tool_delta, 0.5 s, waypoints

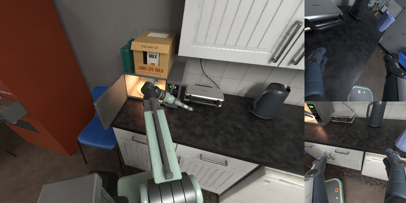R 570 454 61, 2 54 84, 100 0 -2, 126, tips 0 -75 146, 12 74 147, -12 74 147. L 187 528 556, 86 51 4, 29 -42 -86, 126, tips 0 75 145, 12 -74 147, -12 -74 147. Camera 701, 0 67 74, 100 0 0

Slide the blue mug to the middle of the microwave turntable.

R452500530500500500500 L458476529
